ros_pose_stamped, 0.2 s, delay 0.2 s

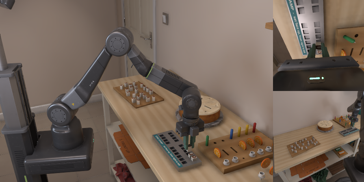R 611 -188 66, 0 1 -100, 96 29 0, 19. Base. Camera 340 -1179 802, 5 91 -42, 100 -7 -4
pose: {position: {x: 0.6111, y: -0.1884, z: 0.0658}, orientation: {x: -0.597, y: -0.802, z: -0.003, w: 0.005}}
gripper: {position: 0.0191}
base: {forward: 0.0000, left: 0.0000, turn_left: 0.000}

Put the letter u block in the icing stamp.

pose: {position: {x: 0.6112, y: -0.1860, z: 0.0661}, orientation: {x: -0.597, y: -0.802, z: -0.003, w: 0.005}}
gripper: {position: 0.0122}
